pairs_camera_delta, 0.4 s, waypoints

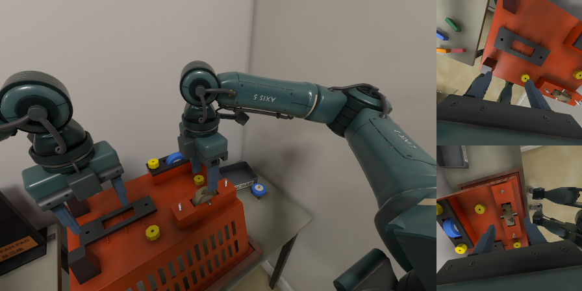R -32 69 436, 0 83 56, 57 47 -68, 60. L -213 119 348, 0 82 57, 71 -40 58, 71. Base. Camera 663, 0 -82 -57

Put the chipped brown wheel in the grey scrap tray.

R: position x=+0 y=+42 z=+30 grip=-22 | L: position x=+0 y=+0 z=+0 rotation rx=+0.0 ry=-0.1 rz=-0.1 | base forward=+0 left=+0 turn_left=+0.0
